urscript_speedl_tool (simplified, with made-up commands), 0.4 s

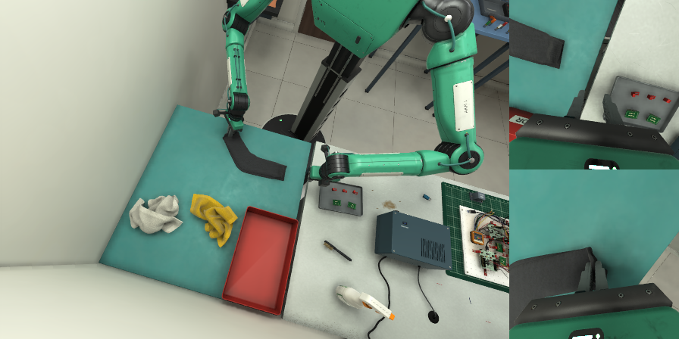R -28 1003 584, -19 96 -18, -42 8 90, 6. L 347 895 315, -1 100 10, 100 1 -9, 36. Base. Camera 1020, 9 93 37, 100 -10 0

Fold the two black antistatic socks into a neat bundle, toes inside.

right: speedl(in_tool([0.001, -0.010, -0.017, 0.00, 0.00, -0.02]), a=5)
right: rq_move(239)
left: speedl(in_tool([0.000, 0.000, 0.000, 0.00, 0.00, 0.00]), a=5)
left: rq_move(172)
set_base([0.000, 0.000, 0.000])
